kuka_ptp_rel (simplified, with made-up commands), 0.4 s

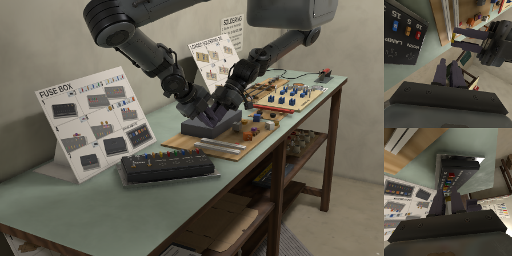R joints 12 49 -76 124 -7 -35 30, 255 -15 135, 30 63 -72, -90 43 -1, 18. L joints 66 46 -114 120 -32 -1 -57, 222 47 163, -29 -61 -73, -33 -66 68, 14. Torso joints 632. Base. Camera -436 1377 649, 45 -83 -33, -88 -48 1

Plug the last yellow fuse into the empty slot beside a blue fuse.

R: PTP_REL {A1 -0.21, A2 -0.32, A3 -0.07, A4 -0.05, A5 0.66, A6 -0.21, A7 -0.32}
R: GRIP(14.5)
L: PTP_REL {A1 0.08, A2 0.00, A3 0.01, A4 -0.04, A5 -0.02, A6 0.07, A7 0.01}
